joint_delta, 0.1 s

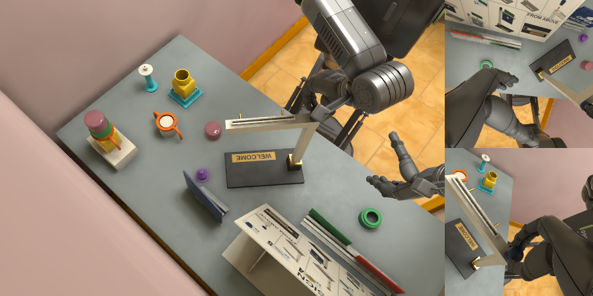R joints 121 -12 -114 61 -46 115 -1, 400 41 1171, -2 7 -100, -45 -89 -5, 22, tips 15 26 124, 24 62 125, 7 64 124, -10 43 56, -22 42 51. L joints 70 46 -40 88 103 -115 88, 422 217 1165, -55 -70 -44, -45 -20 87, 96, tips 15 12 123, 21 -106 124, 4 -106 125, -13 -107 122, -28 -104 102. Torso joints 369. Base. Camera 852 111 1826, -34 -26 -90, -59 81 0

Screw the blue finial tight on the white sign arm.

R484506448426659491708485t502515496i499494498m499494498r500500500l501499500 L501499500499500499501500 B500500500
